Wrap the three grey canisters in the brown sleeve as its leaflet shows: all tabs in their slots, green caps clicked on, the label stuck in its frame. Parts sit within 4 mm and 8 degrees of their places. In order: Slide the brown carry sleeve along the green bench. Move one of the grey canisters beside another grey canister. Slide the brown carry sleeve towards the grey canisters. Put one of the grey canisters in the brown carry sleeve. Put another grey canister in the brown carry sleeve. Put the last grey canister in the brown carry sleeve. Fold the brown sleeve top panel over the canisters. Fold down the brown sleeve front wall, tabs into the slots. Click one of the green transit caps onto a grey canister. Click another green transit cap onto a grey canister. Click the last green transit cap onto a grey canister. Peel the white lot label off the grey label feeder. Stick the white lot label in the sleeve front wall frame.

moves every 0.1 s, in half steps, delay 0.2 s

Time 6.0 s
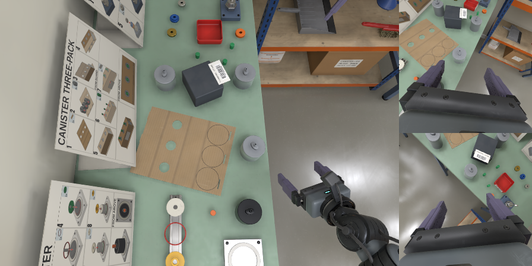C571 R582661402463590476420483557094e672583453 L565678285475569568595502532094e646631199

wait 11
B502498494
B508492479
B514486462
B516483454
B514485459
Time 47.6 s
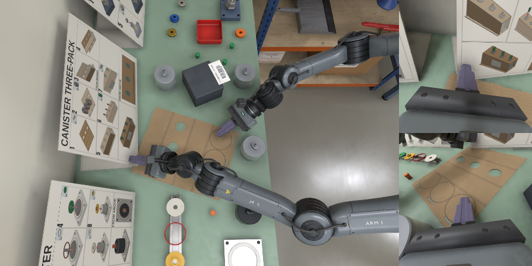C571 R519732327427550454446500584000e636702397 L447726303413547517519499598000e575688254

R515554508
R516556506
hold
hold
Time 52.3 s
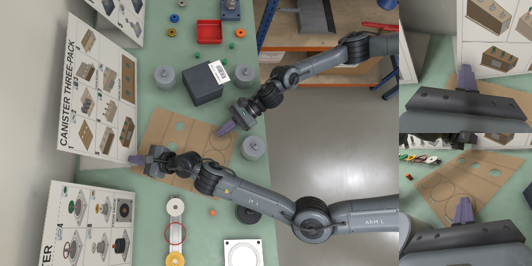C571 R519732327426548453446500584000e637704398 L446726303413547517519499598000e575688255

hold
hold
L496512489
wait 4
L496512489
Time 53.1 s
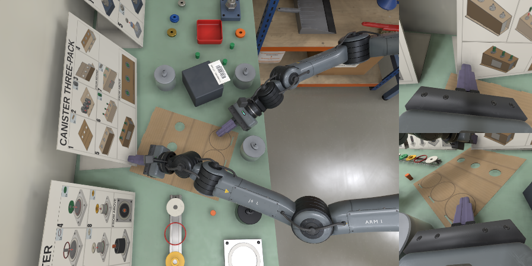C571 R519732327426548453446500584000e637703398 L446726303413547517519499598000e575687255

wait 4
L496512489
hold
hold
hold
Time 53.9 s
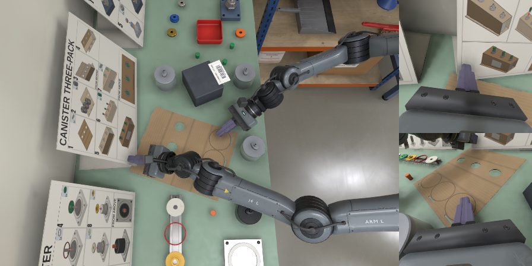C571 R519732327426548453446500584000e637704398 L446726303413547517519499598000e575687255

hold
hold
hold
hold
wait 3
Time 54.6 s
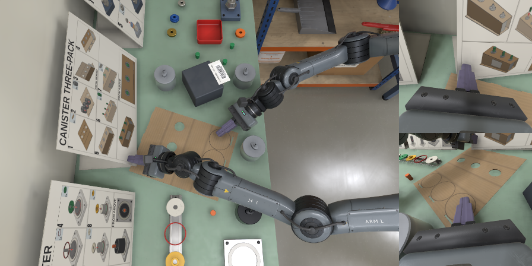C571 R519732327426548453446500584000e637704398 L445726303413547517519499598000e575687256

hold
hold
hold
hold
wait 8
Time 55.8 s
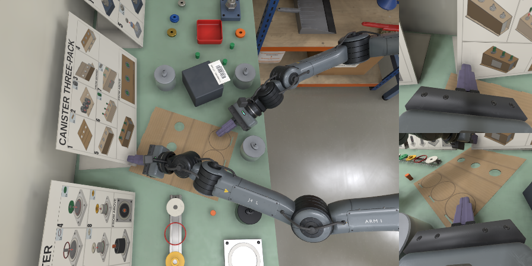C571 R519732327426548453446500584000e637704398 L445726303413547517519499598000e574687256

hold
hold
hold
hold
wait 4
